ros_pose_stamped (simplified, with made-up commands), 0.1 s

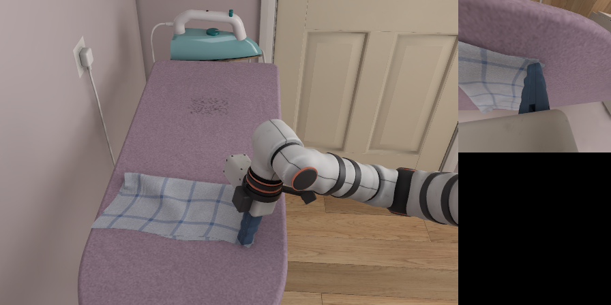R 419 -307 895, 21 11 -97, -47 88 0, 0. Camera 418 246 1562, 4 -76 -64, -100 -6 0
pose: {position: {x: 0.4194, y: -0.3074, z: 0.8951}, orientation: {x: -0.240, y: 0.963, z: 0.027, w: 0.116}}
gripper: {position: 0.0000}

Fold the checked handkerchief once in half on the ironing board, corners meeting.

pose: {position: {x: 0.4162, y: -0.3029, z: 0.8997}, orientation: {x: -0.247, y: 0.962, z: 0.038, w: 0.113}}
gripper: {position: 0.0150}
